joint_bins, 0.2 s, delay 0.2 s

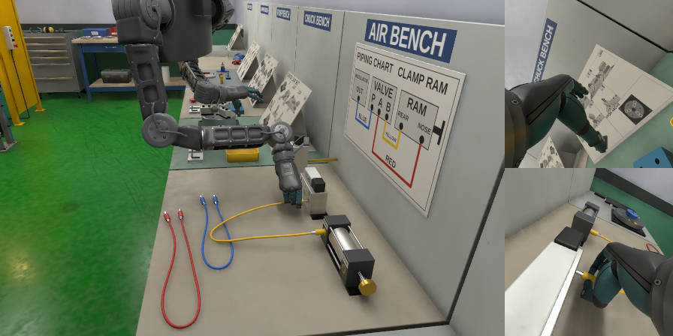R joints 9 13 -31 89 -22 -85 102, 514 -215 879, 18 7 -98, 40 -92 0, 2, tips 19 34 106, 19 56 107, 6 45 63, -10 43 56. L joints -53 24 -41 132 84 92 -102, 171 260 1023, 25 66 -71, -75 -34 -57, 96, tips 15 12 123, 21 -106 124, 4 -106 125, -13 -107 122. Torso joints 536. Base. Camera 710 -1111 1445, -32 84 -44, 93 36 1

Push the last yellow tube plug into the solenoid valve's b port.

130 126 128 124 128 129 128 1 128 128 128 128 128 128 128 128 128 128 128 128 128 128 128 128 128 128 128 255 128 128 128 128 128 128 128 128 128 128 128 128 128 128 128 128
